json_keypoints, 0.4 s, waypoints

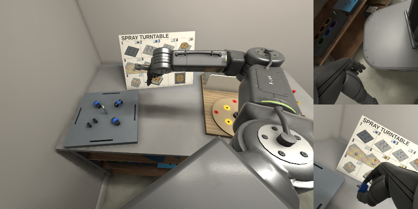R 526 -252 973, 12 22 -97, 86 -51 -1, 12, tips 13 22 104, 12 55 105, 5 37 53, -8 35 47, -18 35 43. L 110 257 432, -30 35 -89, -57 68 47, 81, tips 13 10 103, 18 -89 104, 3 -90 105, -11 -90 102, -24 -88 86. Base. Head -32 52. Camera 116 -41 1375, 52 -33 -79, -53 -85 0
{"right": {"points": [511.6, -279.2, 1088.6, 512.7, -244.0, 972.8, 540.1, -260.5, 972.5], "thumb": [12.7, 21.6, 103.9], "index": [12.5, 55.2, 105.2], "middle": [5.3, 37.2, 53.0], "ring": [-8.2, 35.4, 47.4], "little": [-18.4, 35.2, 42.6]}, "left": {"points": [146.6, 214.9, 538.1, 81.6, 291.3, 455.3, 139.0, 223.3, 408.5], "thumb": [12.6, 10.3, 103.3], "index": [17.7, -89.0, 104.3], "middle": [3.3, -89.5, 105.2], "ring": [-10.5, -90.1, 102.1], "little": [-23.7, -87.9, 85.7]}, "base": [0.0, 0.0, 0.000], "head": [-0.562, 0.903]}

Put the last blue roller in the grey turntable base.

{"right": {"points": [537.5, -163.5, 1091.6, 533.3, -131.2, 975.6, 552.9, -135.2, 975.6], "thumb": [13.9, 32.2, 101.4], "index": [14.2, 44.1, 102.3], "middle": [5.3, 37.3, 52.9], "ring": [-8.3, 34.7, 48.2], "little": [-18.1, 35.2, 42.5]}, "left": {"points": [146.6, 214.9, 538.3, 81.5, 291.2, 455.4, 139.0, 223.1, 408.7]}, "base": [0.0, -0.1, 0.000]}
